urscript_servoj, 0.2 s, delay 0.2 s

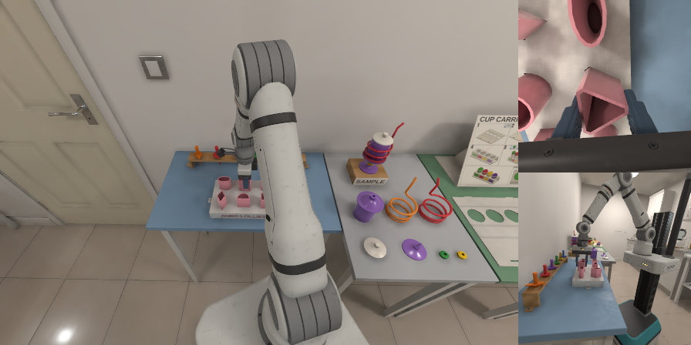R joints 10 38 111 0 31 106, 551 -82 77, 0 0 -100, 90 -44 0, 44. Torso joints 518. Base. Head -25 48. Camera -4 117 768, 61 -28 -74, -42 -91 0
servoj([0.1658, 0.6634, 1.9431, -0.0010, 0.5341, 1.8583])
rq_move(154)
set_torso([0.518])
set_base([0.000, 0.000, 0.0000])
set_head([-0.4305, 0.8294])

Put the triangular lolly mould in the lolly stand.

servoj([0.1656, 0.6862, 1.9433, -0.0007, 0.5101, 1.8579])
rq_move(175)
set_base([0.000, 0.000, 0.0001])
set_head([-0.4283, 0.8294])
